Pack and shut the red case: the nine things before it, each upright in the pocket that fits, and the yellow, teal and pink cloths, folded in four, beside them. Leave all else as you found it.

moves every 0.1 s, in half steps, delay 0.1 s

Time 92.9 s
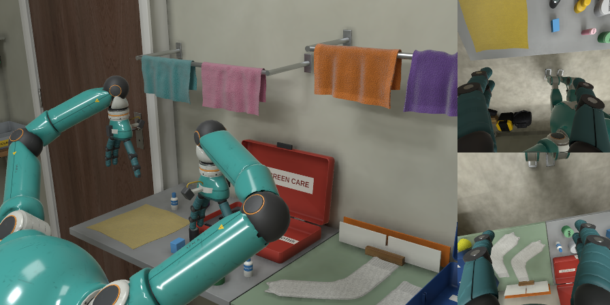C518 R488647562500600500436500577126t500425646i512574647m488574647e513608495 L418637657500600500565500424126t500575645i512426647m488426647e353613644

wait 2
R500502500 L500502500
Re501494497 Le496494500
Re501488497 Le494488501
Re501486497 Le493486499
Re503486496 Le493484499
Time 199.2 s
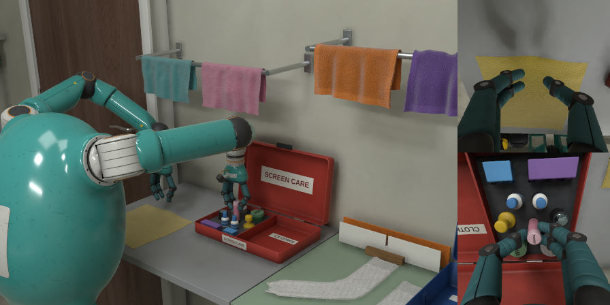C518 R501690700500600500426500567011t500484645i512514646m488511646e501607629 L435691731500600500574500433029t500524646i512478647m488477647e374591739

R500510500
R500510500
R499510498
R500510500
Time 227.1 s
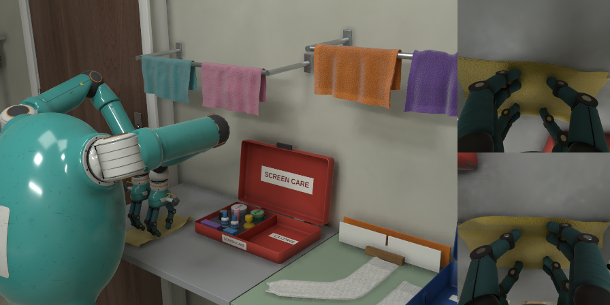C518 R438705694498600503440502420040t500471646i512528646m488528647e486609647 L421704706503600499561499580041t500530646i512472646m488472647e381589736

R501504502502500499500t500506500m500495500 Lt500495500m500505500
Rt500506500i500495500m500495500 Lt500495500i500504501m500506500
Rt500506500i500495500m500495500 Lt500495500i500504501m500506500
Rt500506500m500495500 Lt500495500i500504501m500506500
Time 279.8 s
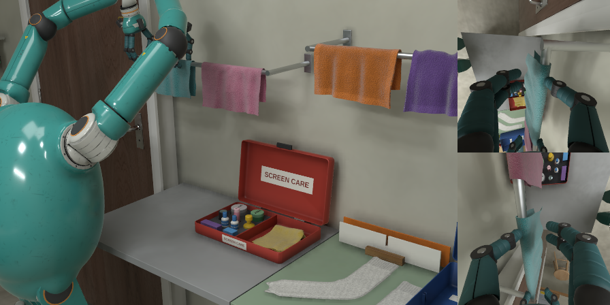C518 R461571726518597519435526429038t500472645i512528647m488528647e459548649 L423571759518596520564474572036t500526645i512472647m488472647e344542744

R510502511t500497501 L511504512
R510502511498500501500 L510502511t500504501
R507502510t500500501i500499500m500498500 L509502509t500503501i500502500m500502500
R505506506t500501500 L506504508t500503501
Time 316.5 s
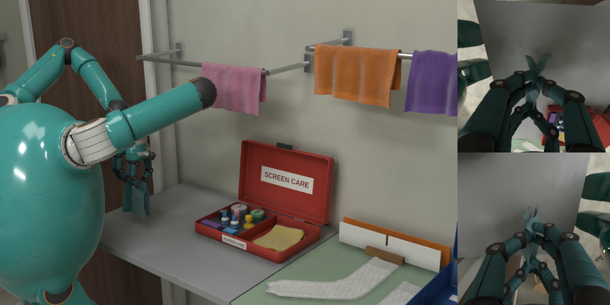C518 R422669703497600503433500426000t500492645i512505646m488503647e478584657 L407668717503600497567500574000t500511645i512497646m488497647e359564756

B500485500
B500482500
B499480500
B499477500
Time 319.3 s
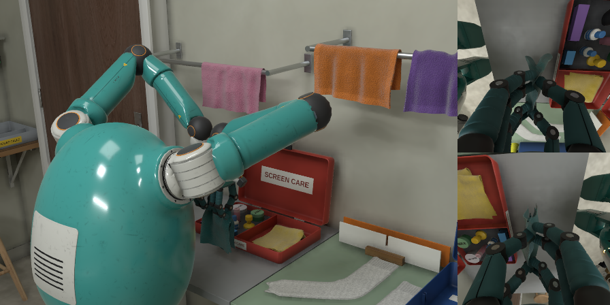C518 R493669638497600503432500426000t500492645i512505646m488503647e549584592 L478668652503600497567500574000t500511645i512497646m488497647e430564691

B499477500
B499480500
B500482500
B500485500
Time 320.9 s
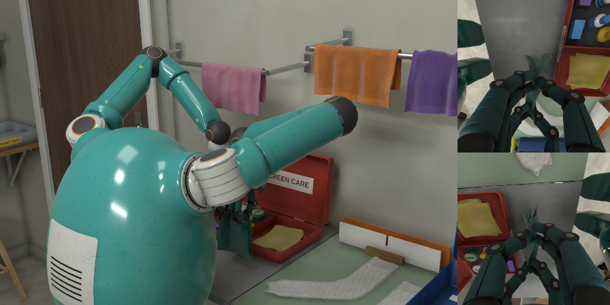C518 R505669627497600503432500426000t500492645i512505646m488503647e561584581 L490668641503600497567500574000t500511645i512497646m488497647e442564680

hold
hold
hold
hold
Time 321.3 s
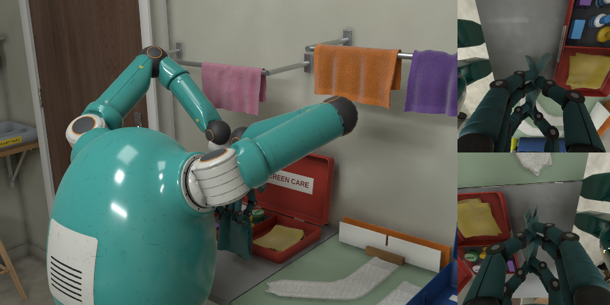C518 R505669627497600503432500426000t500492645i512505646m488503647e561584581 L490668641503600497567500574000t500511645i512497646m488497647e442564680

hold
hold
hold
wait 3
R503504501 L503504501
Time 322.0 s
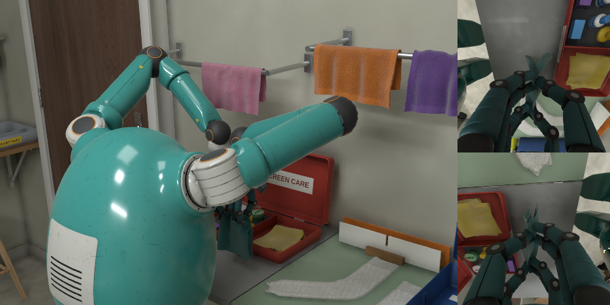C518 R505669627497600503432500426000t500492645i512505646m488503647e561584581 L490668641503600497567500574000t500511645i512497646m488497647e442564680

R506508504 L506508504
R513516507 L511514508
R516520510 L514520511
R518522513 L517522512
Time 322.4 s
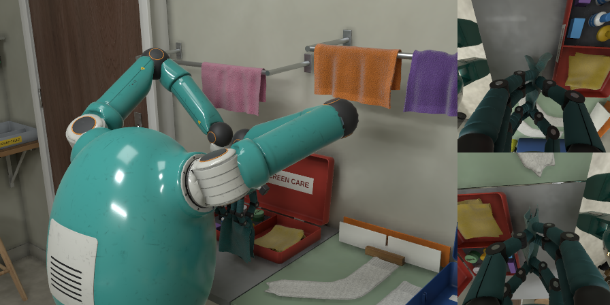C518 R507671628497600503432500426000t500492645i512505646m488503647e561586581 L492670642503600497567500574000t500511645i512497646m488497647e444565680

R519522515 L520522512
R520518517 L522518516
R522516520 L521516519
R522512522 L521512523
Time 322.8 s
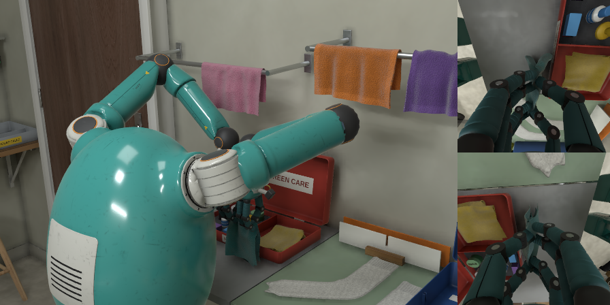C518 R511675631497600502432500426000t500492645i512505646m488503647e562589581 L496675645503600497567500574000t500511645i512497646m488497646e447570681

R523510524 L522510525
R523508524 L523508524
R522510525 L522508525
R521510523 L521510523
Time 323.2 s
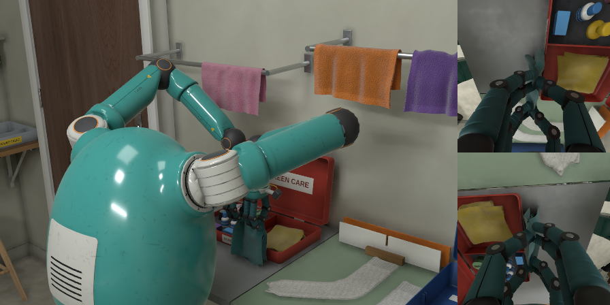C518 R515677636497600502433500426000t500492645i512505646m488503647e562592582 L500676649503600497567500574000t500511645i512497646m488497646e448574682

R521508523 L521510523
R523508524e496502509 L522510525
R522510525 L522510525
R521512523 L521510523502500499500
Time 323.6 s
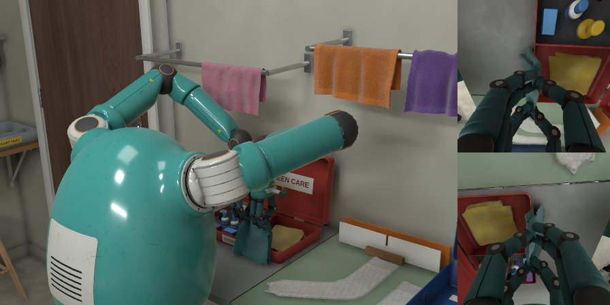C518 R521680642497600502432500426000t500492645i512505646m488503647e562593583 L506679655503600497567500574000t500511645i512497646m488497646e449577683

R521512523 L521512523
R521514523 L521514523
R520516521 L520516521
R520516521 L520516521
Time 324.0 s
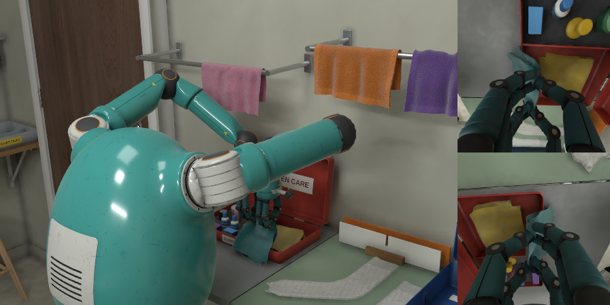C518 R525683647497600502432500426000t500492645i512505646m488503647e561596585 L510682660503600498568500574000t500511645i512497646m488497646e450581683

R520516521 L520516521
R520516521 L520516521
R520516521 L520516521
R521516523 L521516523
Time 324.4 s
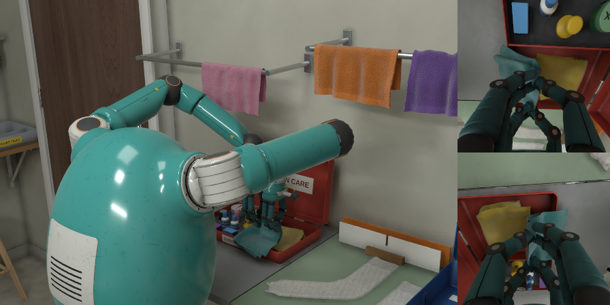C518 R529686651497600502432500426000t500492645i512505646m488503647e560600587 L514685664503600498568500574000t500511645i512497646m488497646e452586684

R520516521 L518516522
R520518521 L518516522
R520516521 L520518521
R520518521 L520518521
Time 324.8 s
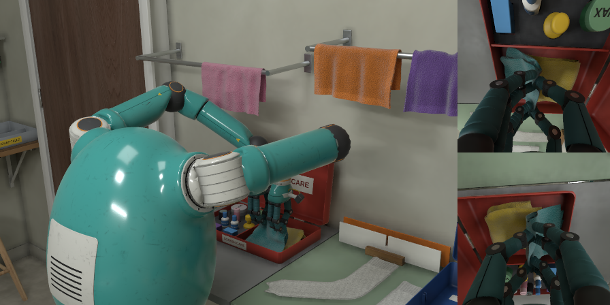C518 R534690656497600502433500426000t500492645i512505646m488503647e559603589 L519689670503600498568500574000t500511645i512497646m488497646e454591683

R522518520e489510514 L518516522
R520516521 L518518522
R521514523 L520516521
R520518521 L520518521
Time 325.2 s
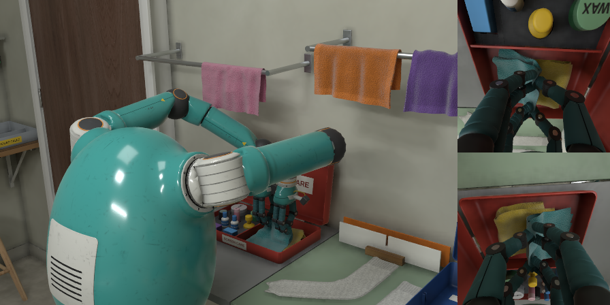C518 R538693660497600502433500426000t500492645i512505646m488503647e557606592 L523692674503600498568499574000t500511645i512497646m488497646e456597683

R520516521 L520516521
R520516521 L518516522
R521516523 L519514524501498502500
R521514523 L518514522
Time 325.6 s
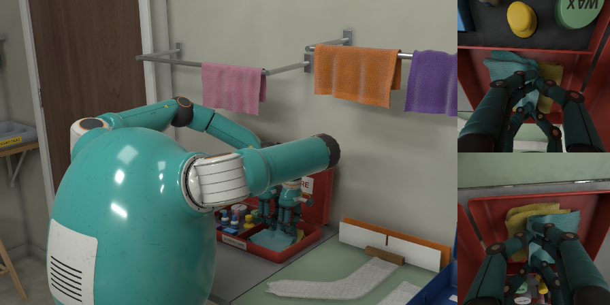C518 R542697665497600502433500426000t500492645i512505646m488503647e554611595 L527696679503600498568499574000t500511645i512497646m488497646e459603681

R519512520 L519512520500500500500
R514508515 L514510515
R509506509 L508506512
R504502504 L503502505
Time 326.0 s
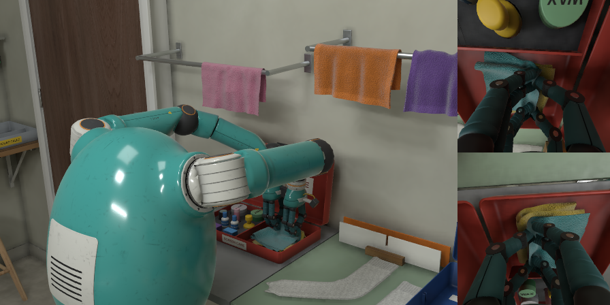C518 R546699670497600502432500426000t500492645i512505646m488503647e551615598 L531698683503600497567500574000t500511645i512497646m488497646e462608678

hold
L500502500
hold
hold
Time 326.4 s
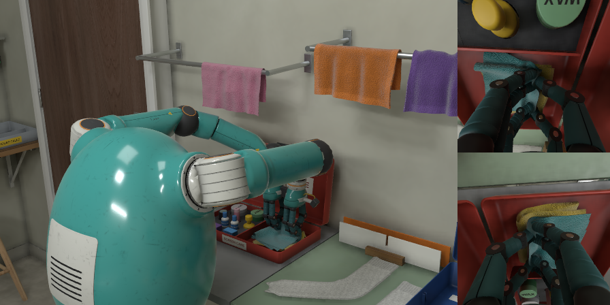C518 R546700670497600502433500426000t500492645i512505646m488503647e550615599 L532699684503600498567500574000t500511645i512497646m488497646e463609678

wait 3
R502500499
hold
hold
R502502499m500481490 L501500502
R503502501t500517491i500489494m500487492 Lt500485493i500510495m500511494
R505500502t500505497i500499498m500499497 L502500504t500494498i500499499m500499498
R505500502t500498500i500504500m500506499 Lt500501501i500492501m500492500
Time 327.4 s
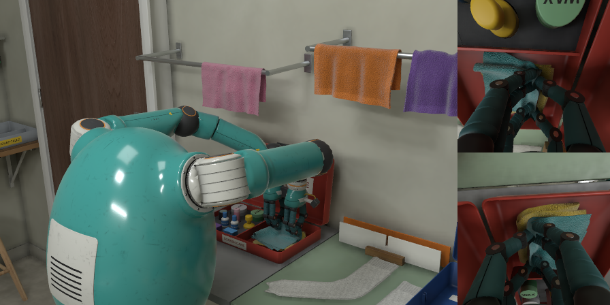C518 R547700670497600502433500426000t500492645i512506646m488504647e550615599 L532699684503600498567500574000t500511645i512497646m488497647e463609677

R505500502500498500500t500492500i500509500m500511499 L504498503t500506501i500489501m500488500
R504500503t500494501i500506501m500508500 L504498504t500505501
R502494504t500492500i500509500m500510500 L504494504t500507500i500491500m500491500
R504490503t500496500i500505500m500505500 L504490503t500504500i500496500m500496500
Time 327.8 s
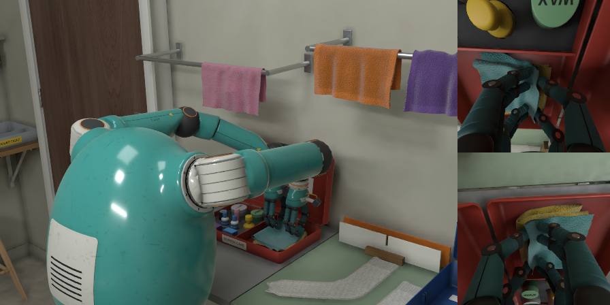C518 R548700671497600502433500426010t500486645i512513646m488513646e550616599 L532698685503600498567500574011t500515645i512486647m488486646e463610677

R504488504t500494500i500505500m500505500 L504486504t500505500i500495500m500496500
R502486504i500504500m500504500 L502486504t500504500m500497500
R500480500 L500482500i500497500
R499476498t500498500i500502500 L499476498t500502500i500498500m500498500
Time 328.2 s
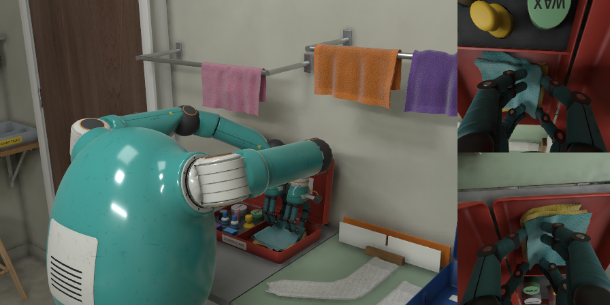C518 R549697671497600502433500426022t500480645i512519646m488519646e550615599 L533696685503600498567500574022t500520645i512481647m488481646e463609677

R501476497 L497474499
R498476496i500501500m500501500e502478499 L497476499i500499500m500498500
R499480498t500499500e502480499 L498480501m500499500
R500484500 L500486500
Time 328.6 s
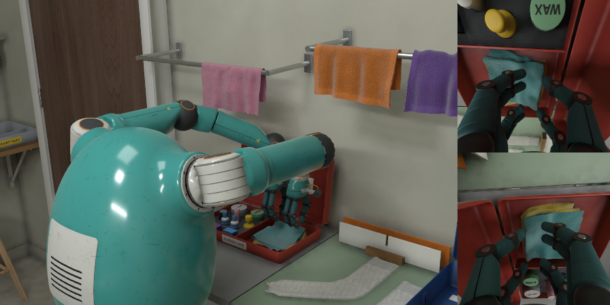C518 R549691671497600503433500426025t500479645i512520646m488520646e551611598 L533690685503600498567500574025t500522645i512480647m488479646e462605678

L499496498
hold
hold
hold
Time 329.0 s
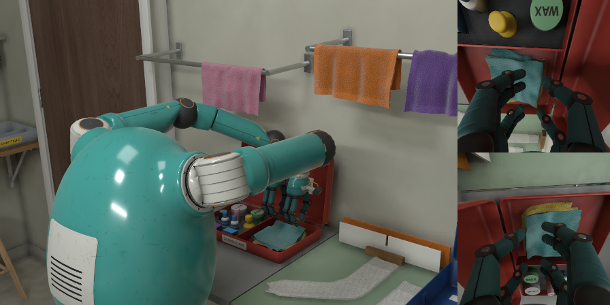C518 R549690671497600502433500426025t500478646i512521646m488521646e551609598 L533689685503600498567500574025t500522645i512479647m488479646e462603678

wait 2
R497496495 L496496496
R492490488t500499500i500501500m500501500 L489490492t500501500i500499500m500499500
R486480478 L479482486
R482476469499502498500i500502500m500501500 L472478480t500501500i500499500
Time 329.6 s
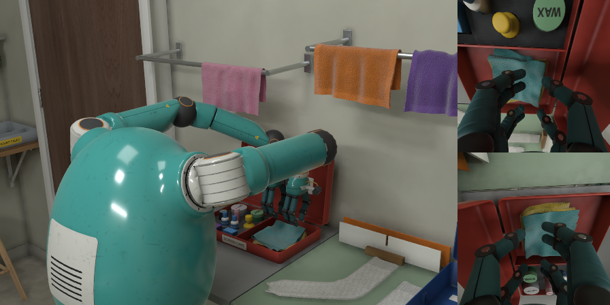C518 R548690670497600502433500426026t500478646i512521646m488521646e553608597 L532688685503600498567500574025t500522645i512479647m488479646e461602679

R479476463 L468476476t500501500i500499500m500499500
R476480461t500499500m500501500 L463480472t500501500i500499500e475458513
R474484457 L462484470e477458512
R474488457 L462488470t500501500i500499500m500499500
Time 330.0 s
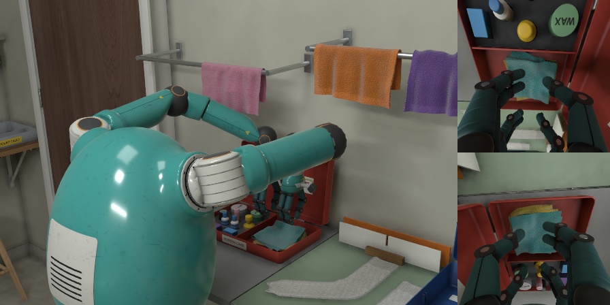C518 R544685663498600502432501426028t500477646i512522646m488522646e557603591 L525684680503600498567500574028t500523645i512478647m488478646e455593683

R472494458m500501500 L460494471
R475490463e512478478 L466490472
R481494471 L474492480
R488496481 L484496486
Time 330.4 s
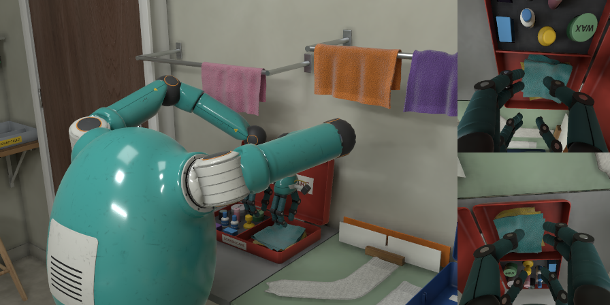C518 R538682653498600502432501426029t500476646i512523646m488523646e561598585 L516681673503600498567500574030t500524646i512477647m488477647e450586685

R495500491 L492500493
hold
hold
hold
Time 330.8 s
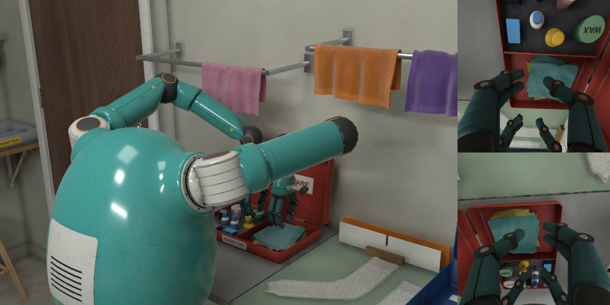C518 R536682651498600502432500426029t500476646i512523646m488523646e562597584 L514681671503600498567500574030t500524646i512477647m488477647e449585685

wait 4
L502500499
hold
hold
hold
R499504503 L495496498
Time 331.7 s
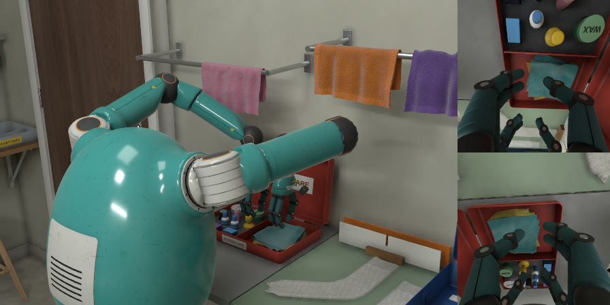C518 R536682651498600502432500426029t500476646i512523646m488523646e562597584 L514681671503600498567500574030t500524646i512477647m488477647e449585685

R500508504501500497500 L488492495t500501500i500499500m500499500
R500514509504500496500 L478486493501500502500
R500518513506500495500 L470482490
R501522515507500492500 L466480486501500502500
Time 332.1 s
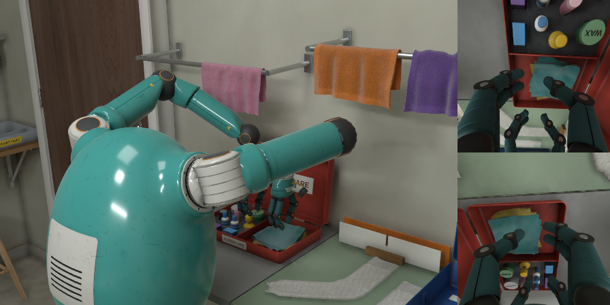C518 R536683652500600503433502426029t500476646i512523646m488523646e562598585 L511679670502600498567500574031t500525646i512477647m488477647e448583686

R500524518506500490500 L463478485503500501500t500501500i500499500m500499500
R499524516507500492500 L464478487
R501524515507500492500 L464478487501500502500t500501500i500498500m500499500
R501524515507500492500 L465476484t500501500m500499500
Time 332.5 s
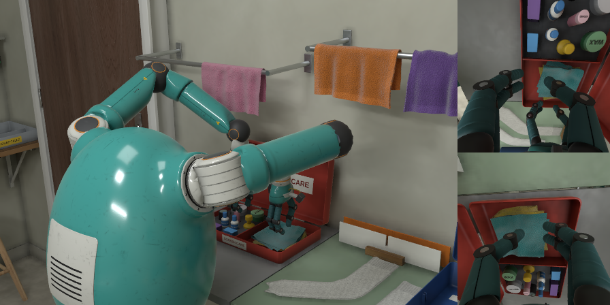C518 R536689656506599509433511427029t500476646i512523646m488523646e560600588 L503674666502600499567500574033t500526646i512476647m488476647e442577686

R499524516507500492500 L467474483502500504500t500502500m500498500
R500526513505500493500 L469476482t500501500
R500528509504500496500 L470476481t500502500i500499500
R501526506e493510508 L470474481t500501500m500499500
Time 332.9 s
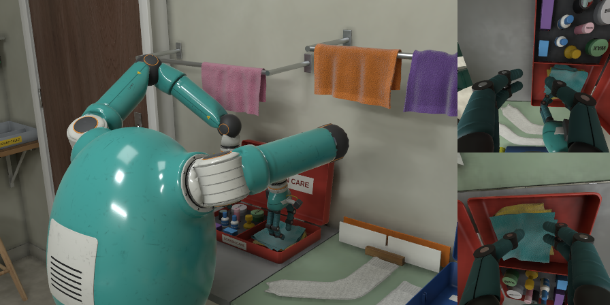C518 R536695659512598513434518427029t500476646i512523646m488523646e558603591 L495669662500600500567500574036t500527646i512474647m488474647e438571686

R499524503 L473476482
R500518500 L480482488
R501516497 L487490491
hold
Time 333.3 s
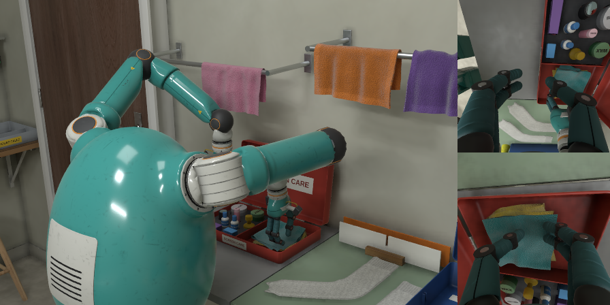C518 R536699659512598514434519427029t500476646i512523646m488523646e557606592 L490664659500600500567500574037t500528646i512474647m488473647e433567686

L500498500
hold
L500500500
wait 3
R500502500
R500504500
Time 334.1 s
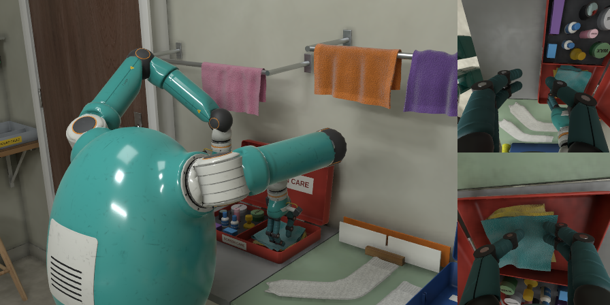C518 R536700659512598514434519427029t500476646i512523646m488523646e557606592 L490664659500600500567500574037t500528646i512474647m488473647e432566686

hold
R500504500
hold
R500504500
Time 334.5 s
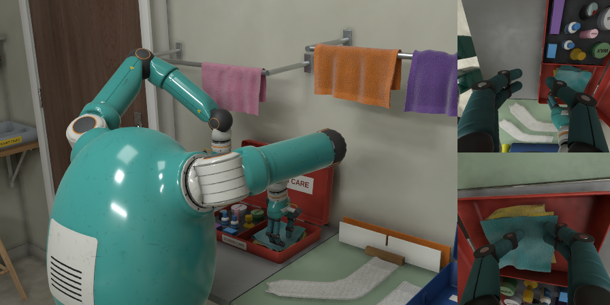C518 R537700659512598514434519427029t500476646i512523646m488523646e557607592 L490664659500600500567500574037t500528646i512474647m488473647e432566686

hold
R498504501
R498504501
R500504500
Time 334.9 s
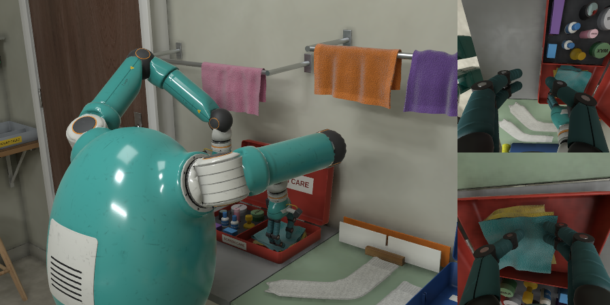C518 R536701659512598514434519427029t500476646i512523646m488523646e557607592 L490664659500600500567500574037t500528646i512474647m488473647e432566686

R500498500
R500498500
Rm500500501
hold
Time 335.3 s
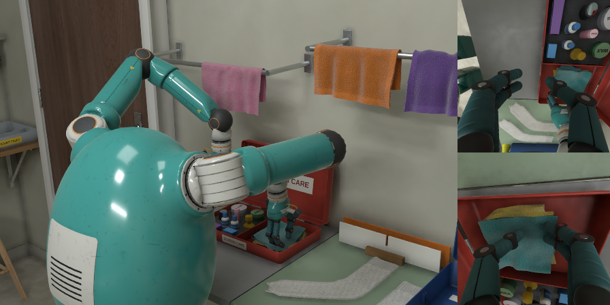C518 R536701659512598514434519427029t500476646i512522646m488523646e557607592 L490664659500600500567500574037t500528646i512474647m488473647e432566686

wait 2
R498500501
R497500504
R496500504m500501500
R496500504m500501499
